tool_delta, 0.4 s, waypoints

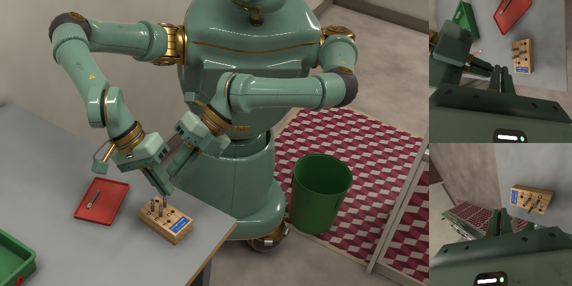R -50 787 742, 56 80 -22, -72 60 34, 5. L -34 772 781, -57 74 -36, 69 67 27, 5. Camera 934, 4 66 75, 100 -6 0

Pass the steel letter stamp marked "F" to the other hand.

R502500496500500499515 L501501496500500499496
